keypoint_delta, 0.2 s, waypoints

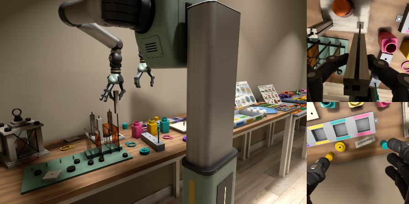R -60 98 1181, 0 100 0, -90 0 -43, 84, tips 0 -51 145, 23 49 147, 0 51 147, -23 49 147. L -227 162 1029, -3 100 -2, 80 4 60, 16, tips 0 18 143, 23 -86 142, 0 -16 145, -23 -78 145. Base. Camera 426, 0 18 98, 100 2 0

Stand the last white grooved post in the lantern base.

R500500500504500502496500498t500500500i500500500r500500500 L500502500489499491512500508t500472485i500499500m500544471r500500500 B500500500
